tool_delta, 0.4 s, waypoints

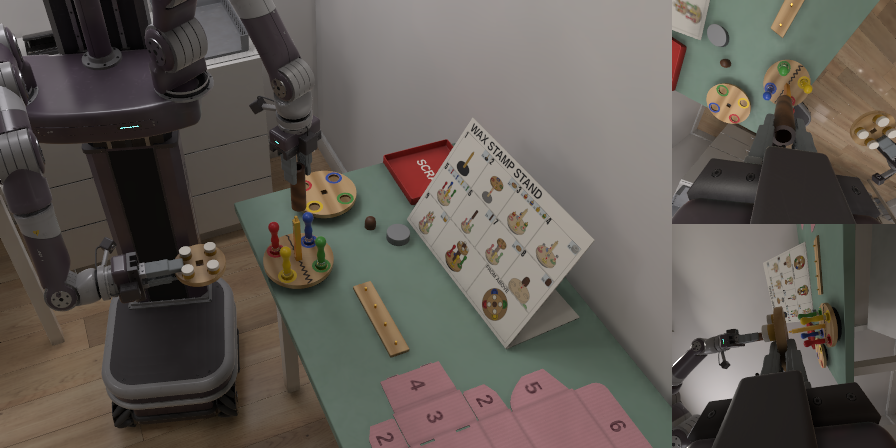R -319 1111 965, 97 0 24, 0 100 0, 11. L -82 990 1119, 0 100 0, -69 0 -72, 29. Base. Camera 1279, 0 71 70, 100 0 0

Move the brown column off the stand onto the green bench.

R500500501500500500489 L551420599500500500471 B500500500
